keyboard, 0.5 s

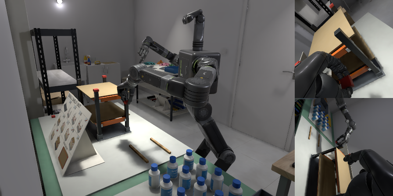R -47 189 1592, -42 84 -35, 19 -30 -93, 96, tips 15 -12 123, 23 106 124, 7 106 125, -10 40 66, -21 39 59. L -113 344 1038, -11 99 7, 60 12 -79, 21, tips 15 -29 124, 23 -64 125, 6 -65 125, -10 -41 57, -21 -38 54. Base. Camera 598, 0 30 95, 100 0 0

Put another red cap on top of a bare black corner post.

L> d1 r82 w67 k1 e5 l1 x15
